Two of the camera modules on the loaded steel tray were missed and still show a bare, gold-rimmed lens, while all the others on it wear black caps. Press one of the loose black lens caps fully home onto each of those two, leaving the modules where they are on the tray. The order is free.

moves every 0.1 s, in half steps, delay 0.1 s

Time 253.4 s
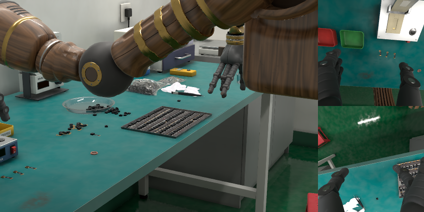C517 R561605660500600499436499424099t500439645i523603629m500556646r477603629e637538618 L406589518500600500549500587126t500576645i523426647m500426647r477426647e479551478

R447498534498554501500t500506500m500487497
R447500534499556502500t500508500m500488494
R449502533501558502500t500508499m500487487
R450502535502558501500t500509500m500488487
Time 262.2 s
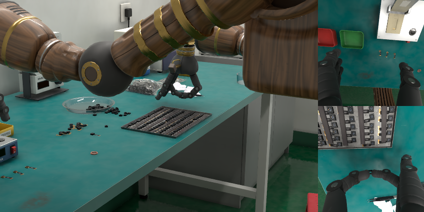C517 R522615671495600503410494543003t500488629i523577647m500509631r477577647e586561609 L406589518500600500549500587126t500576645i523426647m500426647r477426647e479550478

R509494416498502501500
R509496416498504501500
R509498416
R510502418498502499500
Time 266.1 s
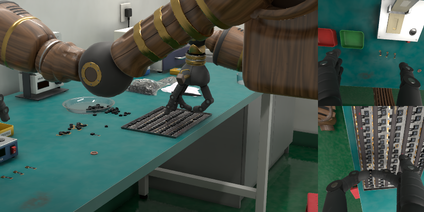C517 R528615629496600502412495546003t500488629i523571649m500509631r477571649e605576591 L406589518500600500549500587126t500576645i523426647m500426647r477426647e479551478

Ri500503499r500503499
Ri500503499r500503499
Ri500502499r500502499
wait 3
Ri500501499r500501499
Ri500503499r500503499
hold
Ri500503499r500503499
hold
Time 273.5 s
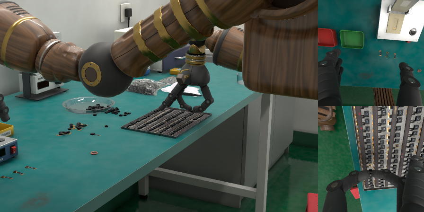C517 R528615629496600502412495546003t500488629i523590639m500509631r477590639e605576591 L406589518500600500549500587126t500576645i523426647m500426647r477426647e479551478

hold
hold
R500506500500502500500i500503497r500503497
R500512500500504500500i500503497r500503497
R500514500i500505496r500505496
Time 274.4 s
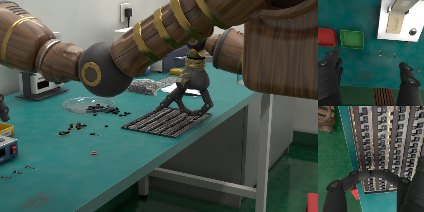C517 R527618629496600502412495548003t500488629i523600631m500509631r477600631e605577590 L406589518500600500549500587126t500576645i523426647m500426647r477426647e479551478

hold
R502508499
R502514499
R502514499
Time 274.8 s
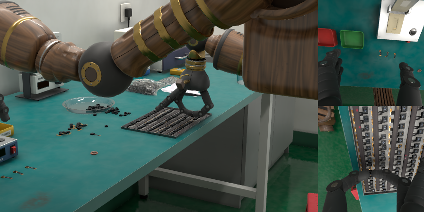C517 R528619629496600502412496548003t500488629i523603629m500509631r477603629e605577590 L406589518500600500549500587126t500576645i523426647m500426647r477426647e479550478

R500508500
R499504498
R500502500
hold
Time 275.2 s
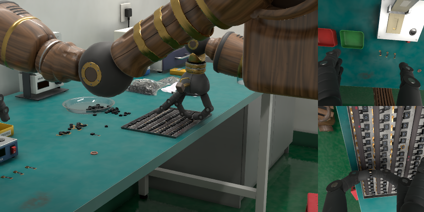C517 R528621629496600502412495548003t500488629i523603629m500509631r477603629e605578589 L406589518500600500549500587126t500576645i523426647m500426647r477426647e479551478

R500500500
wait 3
R500500500
hold
R500502500
hold
R500502500
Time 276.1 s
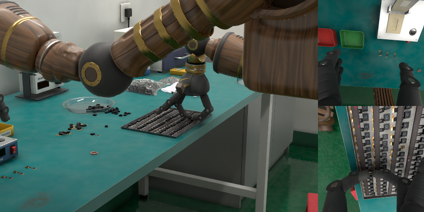C517 R528622629496600502412495548003t500488629i523603629m500509631r477603629e605578589 L406589518500600500549500587126t500576645i523426647m500426647r477426647e479551478

hold
hold
R502502499
hold
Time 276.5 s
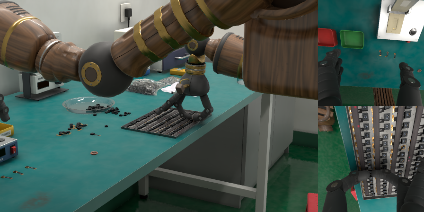C517 R528622629496600502412495548003t500488629i523603629m500509631r477603629e605578588 L406589518500600500549500587126t500576645i523426647m500426647r477426647e479550478

hold
R501500498
hold
hold
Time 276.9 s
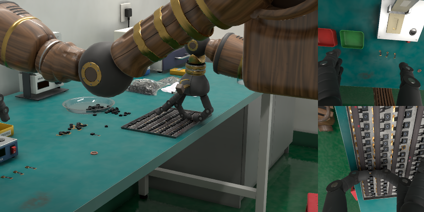C517 R528622629496600502412495548003t500488629i523603629m500509631r477603629e605578588 L406589518500600500549500587126t500576645i523426647m500426647r477426647e479551478

Ri500501499m500497498r500501499
Rt500501500m500499500
Rt500499500i500499500m500501500r500499500
Rt500497500i500499500m500502500r500499500
Rt500496500m500504500
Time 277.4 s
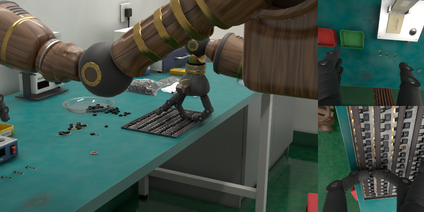C517 R528622628496600502412495548003t500488629i523603628m500509631r477603629e605578588 L406589518500600500549500587126t500576645i523426647m500426647r477426647e479551478

Rt500495500i500501500m500505500r500501500
hold
Rt500496501m500502500
Rt500496501
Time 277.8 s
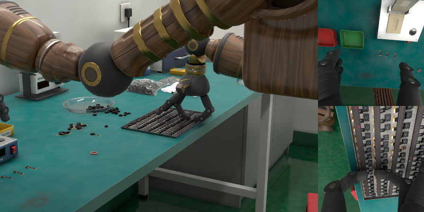C517 R528622628496600502412495548012t500485628i523604628m500514631r477604628e605578588 L406589518500600500549500587126t500576645i523426647m500426647r477426647e479550478

hold
R502498499
R502496499
R500492500t500498501
R500488500t500499501
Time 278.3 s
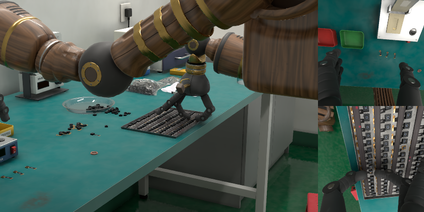C517 R528621628496600502412496548015t500482629i523603629m500514631r477603629e605578588 L406589518500600500549500587126t500576645i523426647m500426647r477426647e479551478

R500486500t500502500m500501500
hold
R500496500
hold
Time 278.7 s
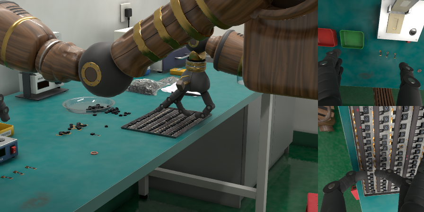C517 R528619628496600502412495548014t500483629i523603629m500515631r477603629e605578589 L406589518500600500549500587126t500576645i523426647m500426647r477426647e479550478

hold
R491500505503500503500
R484502511504500505500
R486502508504500505500
R491502505503500503500
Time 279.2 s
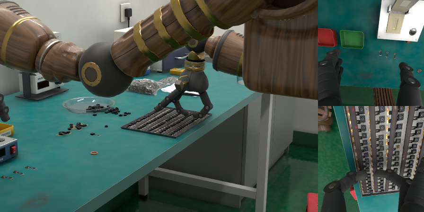C517 R526619629494600503412493548014t500483629i523603629m500515631r477603629e604578589 L406589518500600500549500587126t500576645i523426647m500426647r477426647e479551478

R497504503
R498506501
R500508500
R502506499
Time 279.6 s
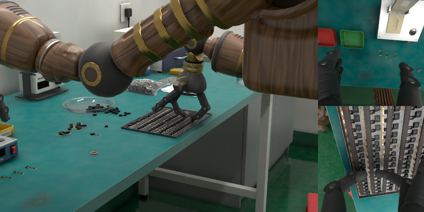C517 R524620630492600504413491548014t500483629i523603629m500515631r477603629e604578589 L406589518500600500549500587126t500576645i523426647m500426647r477426647e479551478

hold
R500502500m500499499
R500502500
hold
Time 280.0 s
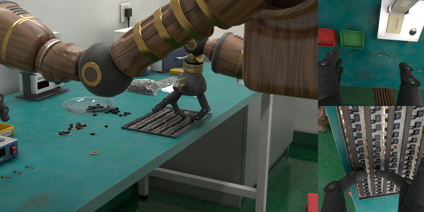C517 R525621630492600505413491548013t500484629i523603629m500515631r477603629e604578588 L406589518500600500549500587126t500576645i523426647m500426647r477426647e479550478

hold
R500504500t500500501
R502508499
R502510499
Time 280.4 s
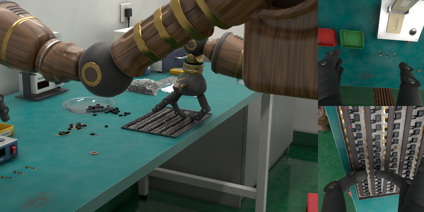C517 R525621630492600505413491548012t500484628i523603629m500514630r477603629e604578588 L406589518500600500549500587126t500576645i523426647m500426647r477426647e479550478

R500512500
R500514500
R500514500t500498503
R500514500t500497504
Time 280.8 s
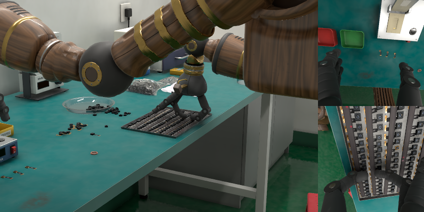C517 R525622630493600505413491548011t500486626i523603629m500514630r477603629e604578588 L406589518500600500549500587126t500576645i523426647m500426647r477426647e479550478

Rt500497505
Rt500496505
Rt500496506
Rt500495506
R498510501t500489506m500505500
R498494501t500478506m500513500
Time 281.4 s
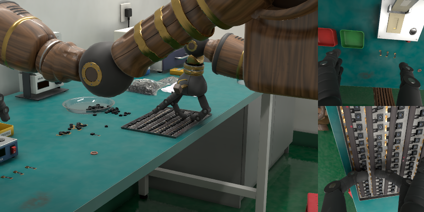C517 R525622630493600505413491548011t500486627i523603629m500514630r477603629e604578588 L406589518500600500549500587126t500576645i523426647m500426647r477426647e479551478

R497478503501500502500t500469507m500518502
R495472504501500504500t500469504
R495474504502500506500t500485501
R493480504502500506500t500501498
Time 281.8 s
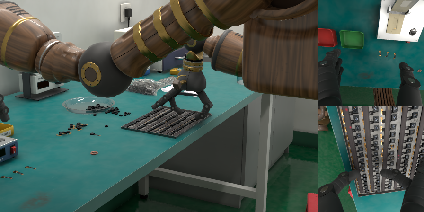C517 R524618631491600505413490548050t500462634i523603629m500529632r477603629e604578589 L406589518500600500549500587126t500576645i523426647m500426647r477426647e479551478

R489488505502500506500t500509497
R487492506504500505500
R491496505504500505500
R495498504
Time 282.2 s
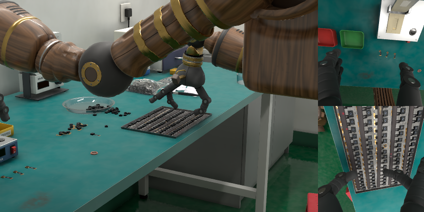C517 R522615632487599507413486548052t500463631i523603629m500532632r477603629e604577591 L406589518500600500549500587126t500576645i523426647m500426647r477426647e479550478

R497498503501500502500
hold
hold
hold
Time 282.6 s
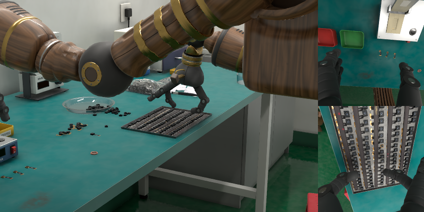C517 R521615632485599507413484547050t500465630i523603629m500533632r477603629e604577591 L406589518500600500549500587126t500576645i523426647m500426647r477426647e479550478

R500510500
R500520500
R500520500
R500514500
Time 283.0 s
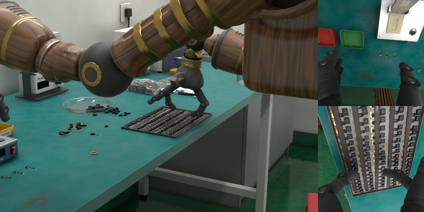C517 R521618633486599507414484547050t500465630i523603629m500533632r477603629e604577590 L406589518500600500549500587126t500576645i523426647m500426647r477426647e479551478

R499510498
R499510498
R502510499
R502512499
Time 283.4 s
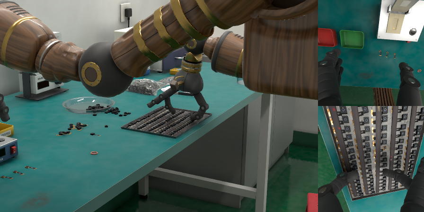C517 R521620632486599507413484547049t500466630i523603629m500533632r477603629e604578589 L406589518500600500549500587126t500576645i523426647m500426647r477426647e479550478

R502516499
R502518499t500499502
R502520499
R500522500t500497504
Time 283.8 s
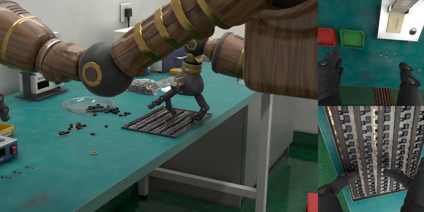C517 R521621632486599507413484547047t500467627i523603629m500533632r477603629e604578588 L406589518500600500549500587126t500576645i523426647m500426647r477426647e479550478

Rt500497506
Rt500496506
R500522500t500496506
Rt500495507
R498518501t500493508m500503503
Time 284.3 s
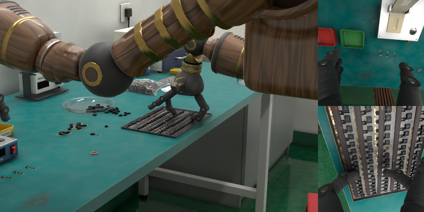C517 R521621632487599507413485547047t500468628i523603629m500533632r477603629e603578588 L407589518500600500549500587126t500576645i523426647m500426647r477426647e479551478

R497500503t500486516m500511514
R495480504t500471518m500519514
R495474504t500467514m500515509
R499478502t500468507m500512503
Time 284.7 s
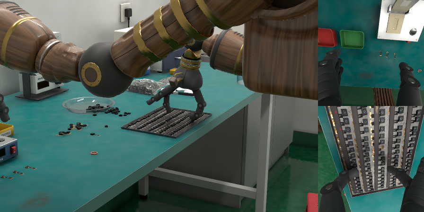C517 R520617633486599507413484547062t500464639i523603629m500544644r477603629e603577590 L406589518500600500549500587126t500576645i523426647m500426647r477426647e479551478

R499488502t500474500
R492484507t500497498
R489488505t500500497
R487488506t500507498
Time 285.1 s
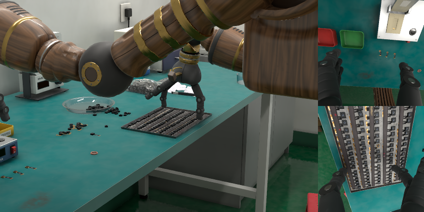C517 R519613634486599507413484547102t500436646i523603629m500555647r477603629e601577591 L406589518500600500549500587126t500576645i523426647m500426647r477426647e479551478

R489492505t500506499
R492496507
R493498504
R495500504
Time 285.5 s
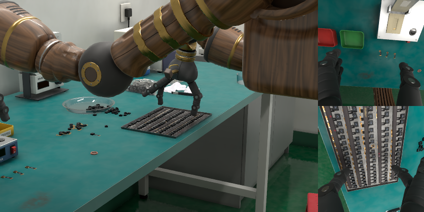C517 R516612635485599507413484547096t500442645i523603629m500555647r477603629e598576592 L406589518500600500549500587126t500576645i523426647m500426647r477426647e479550478

hold
hold
hold
R500508500499500496500
R499514498498500492500
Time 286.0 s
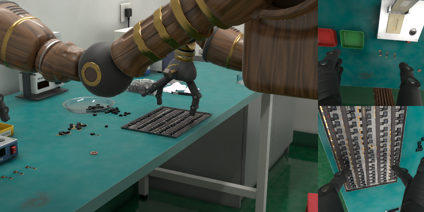C517 R516612635485599507413484547095t500442645i523603629m500555647r477603629e597576592 L406589518500600500549500587126t500576645i523426647m500426647r477426647e479550478

R499516498
R498512501499500498500
R500508500
R502506499
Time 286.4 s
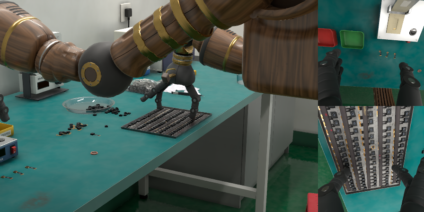C517 R516615635489599506413488548095t500442645i523603629m500555647r477603629e595577590 L406589518500600500549500587126t500576645i523426647m500426647r477426647e479551478

R502510499
R502514499
hold
hold
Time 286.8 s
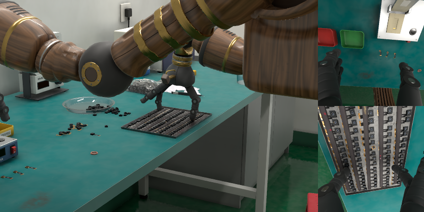C517 R516616635490599506413488548095t500442645i523603629m500555647r477603629e594577590 L406589518500600500549500587126t500576645i523426647m500426647r477426647e479550478

hold
hold
R502512499
R502516499
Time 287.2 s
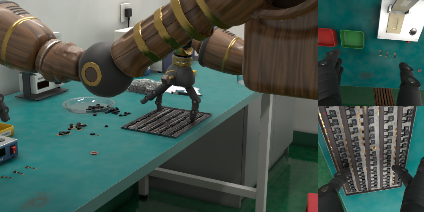C517 R516616635490599506413489548095t500443645i523603629m500555647r477603629e594577590 L406589518500600500549500587126t500576645i523426647m500426647r477426647e479551478

R502520499
R502522499
R502526499
R502528499t500500501
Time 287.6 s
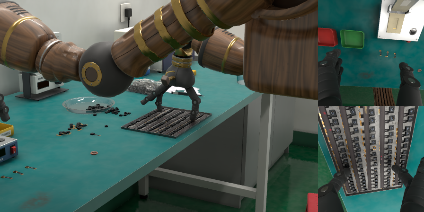C517 R516617635491599506413489548095t500443644i523603629m500555647r477603629e594577590 L406589518500600500549500587126t500576645i523426647m500426647r477426647e479550478

Rt500500502
Rt500501502
hold
hold
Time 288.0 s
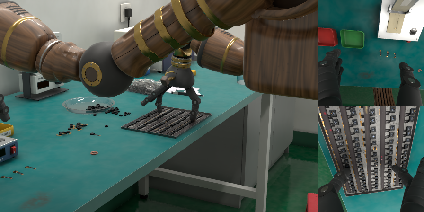C517 R516617635492600505413491548094t500443644i523603629m500555647r477603629e593577590 L406589518500600500549500587126t500576645i523426647m500426647r477426647e479550478

hold
R502528501
R502532501t500500502
R502534501
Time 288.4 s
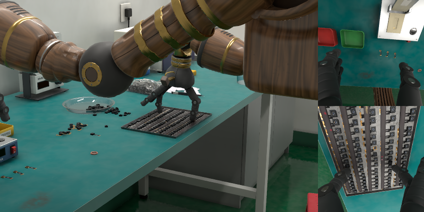C517 R516617635492600505413491548094t500444644i523603629m500555647r477603629e593577590 L406589518500600500549500587126t500576645i523426647m500426647r477426647e479551478

R502536501
hold
hold
R503538503
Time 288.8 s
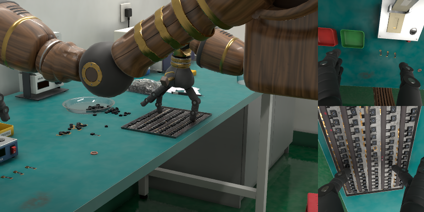C517 R516617635493600505412492548094t500444645i523603629m500555647r477603629e592577590 L406589517500600500549500587126t500576645i523426647m500426647r477426647e479550478

R505542503
R505544503
R506546505
hold
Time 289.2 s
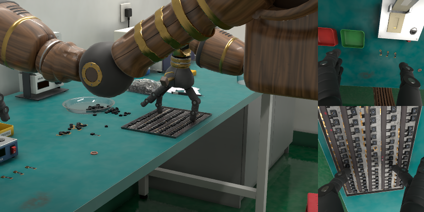C517 R516618635494600504413492548094t500444645i523603629m500555647r477603629e592577590 L407589517500600500549500587126t500576645i523426647m500426647r477426647e479550478

R505546503
hold
Rt500499502
hold
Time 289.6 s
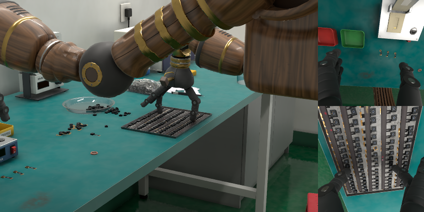C517 R516618635494600504413493548094t500444645i523603629m500555647r477603629e591577590 L407589517500600500549500587126t500576645i523426647m500426647r477426647e479551478

hold
R503530503
R501516502
R499500502t500499502
R501488502
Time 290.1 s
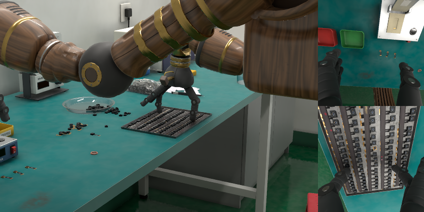C517 R516617635493600504413492548095t500443645i523603629m500555647r477603629e592577590 L406589518500600500549500587126t500576645i523426647m500426647r477426647e479551478

R500474500
R500466500
R502478499t500500499
hold
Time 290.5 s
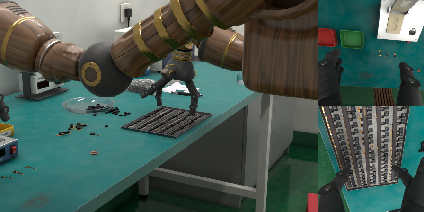C517 R516611635490599506413488548095t500442647i523603629m500555647r477603629e594576592 L406589518500600500549500587126t500576645i523426647m500426647r477426647e479551478

R500500500t500500498
hold
R498498499t500503499m500496500
R488494495t500512500m500488500
R477488492500504500500t500511500m500488499
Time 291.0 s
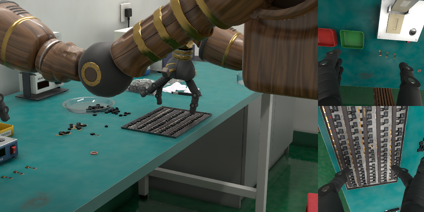C517 R516611635489599506413488548094t500443645i523603629m500555647r477603629e594576592 L406589518500600500549500587126t500576645i523426647m500426647r477426647e479550478

R463488488500512500500t500510499m500488495
R453492482498520499500t500506497m500488487
R449496481498528499500t500504496m500488485
R449498481499532498500t500505494m500490489
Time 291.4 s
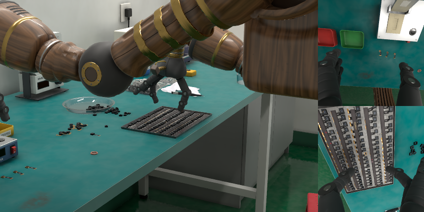C517 R508609632490599506417488555067t500454644i523603629m500539642r477603629e585576588 L406589518500600500549500587126t500576645i523426647m500426647r477426647e479550478

R449500483499532498500t500508491m500490495
R449500481499532498500t500512487m500490498
R449500481498534499500t500511490m500487500
R449502481498536501500t500508494m500488500
